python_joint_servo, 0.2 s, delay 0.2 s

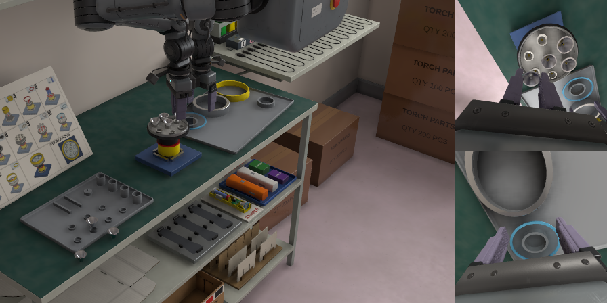R joints 76 26 -125 90 -49 -12 65, 410 -167 66, -1 0 -100, -100 2 1, 84. L joints 78 25 -113 120 -71 -23 61, 296 97 179, 0 0 -100, 84 -54 0, 30. Torso joints 592. Base. Camera -791 1467 1125, 47 -71 -53, -82 -57 4
right.servo_j([1.326, 0.446, -2.187, 1.572, -0.848, -0.213, 1.138])
right.gripper.move(0.084)
left.servo_j([1.361, 0.433, -1.964, 2.096, -1.240, -0.404, 1.057])
left.gripper.move(0.030)
torso.move(0.592)
base.move(0.000, 0.000, 0.000)

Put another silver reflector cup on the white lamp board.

right.servo_j([1.326, 0.448, -2.187, 1.573, -0.848, -0.213, 1.138])
left.servo_j([1.356, 0.381, -1.954, 2.057, -1.243, -0.390, 1.073])
left.gripper.move(0.027)
